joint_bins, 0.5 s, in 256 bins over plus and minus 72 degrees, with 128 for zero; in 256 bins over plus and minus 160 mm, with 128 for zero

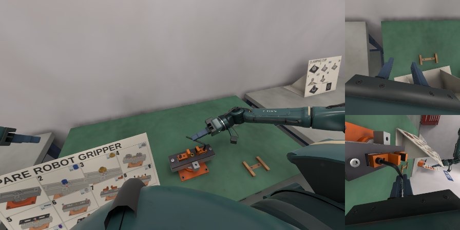R joints 75 75 -107 104 -22 50 143, 375 -211 997, 1 90 -43, -33 41 85, 5. L joints 111 85 -109 114 -93 62 13, 467 376 1104, 47 -15 -87, -30 -95 1, 48. Torso joints 492. Base. Head -17 43. Camera 108 -24 1426, 70 -22 -68, -29 -96 0

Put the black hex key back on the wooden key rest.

126 134 128 133 130 117 129 0 128 128 128 128 128 128 128 110 128 128 128 128 128 128
